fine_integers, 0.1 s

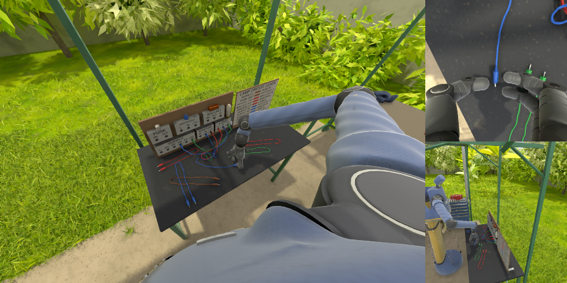R 571 -414 40, 0 0 -100, 99 -17 0, 24, tips 0 -24 159, 15 23 160, -15 23 160. Base. Head -23 49. Camera 128 -40 909, 60 -26 -76, -40 -92 0
57061,-41376,4003,-24010,-20247,-40,2448,0,-2426,15905,1517,2278,15993,-1517,2266,16046,0,0,0,-4066,8513

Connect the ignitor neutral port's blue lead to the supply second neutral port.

57172,-41163,3354,-23972,-20284,-37,2417,0,-2435,15915,1517,2257,15989,-1517,2303,16011,6,2,0,-4057,8513
